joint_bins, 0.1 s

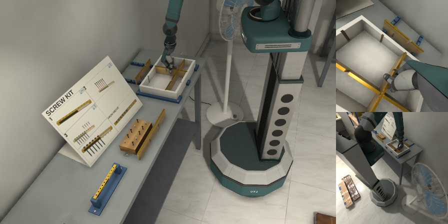R joints 5 57 107 12 20, 490 -13 892, -49 25 -84, 77 -34 -55, 0, tips 40 60 115, 19 43 117, 5 43 114. Torso joints 823. Base. Camera 350 1278 1837, 11 -71 -70, -99 -7 -8

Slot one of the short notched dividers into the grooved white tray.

128 128 128 128 128 0 128 128 128 128 128 128 128 128 128 128 128 128 128
